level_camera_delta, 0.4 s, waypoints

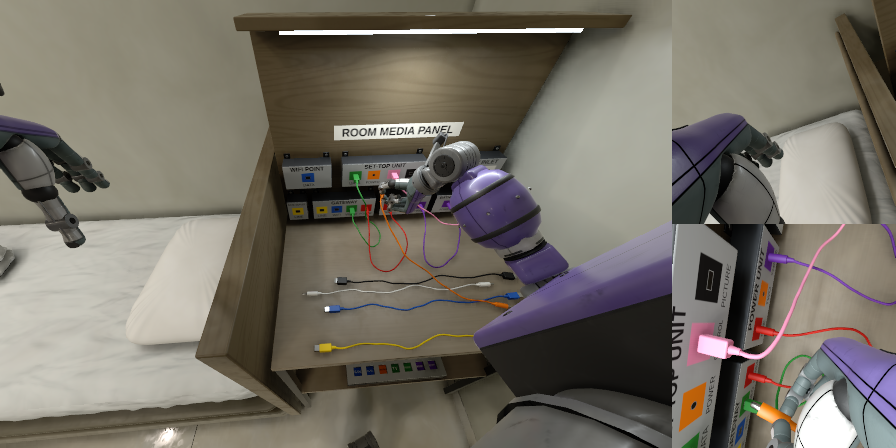R 120 390 486, -81 39 43, 46 89 5, 0, tips 20 35 107, 19 54 109, 7 45 63, -10 43 55. L -320 189 216, 0 100 0, 45 0 -89, 96, tips 15 12 123, 21 -106 124, 4 -106 125, -13 -107 122. Base. Head -27 46. Camera 1376, 0 72 70, 100 0 0

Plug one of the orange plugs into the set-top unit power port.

R488494544493509504500t502523485i506478483m500499500r500499500 L500500500500500500500 B500500500
